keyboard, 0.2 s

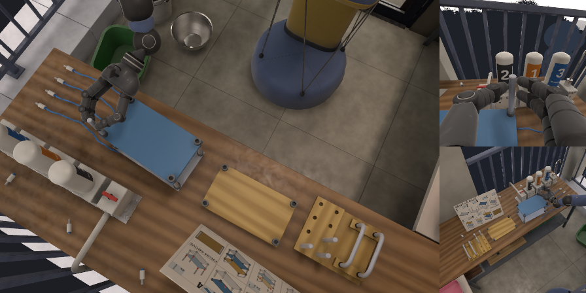R -353 865 334, -57 29 -77, -80 2 60, 17, tips 0 -21 176, 15 17 178, -15 18 178. Base. Camera 1112, 0 96 28, 100 0 0

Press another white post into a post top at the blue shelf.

> d14 r2 w12 i1 l1 z27 thumb 0 -6 0 index 0 9 0 middle 0 8 0
